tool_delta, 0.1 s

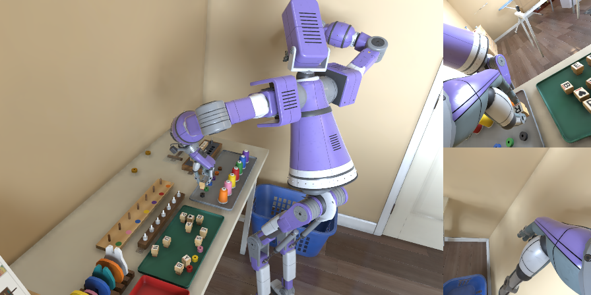R 421 452 1816, 0 100 0, -59 0 80, 96, tips 15 -12 123, 21 106 124, 4 106 125, -13 107 122. L -12 776 1108, 0 100 0, -97 0 25, 8, tips 15 -29 124, 16 -60 125, 7 -44 64, -10 -42 57. Base. Camera 893, 4 48 87, 100 -8 0

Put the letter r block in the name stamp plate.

R500500500 L440515500500499501492t502483495i503515494m500499499r500499499 B500500500
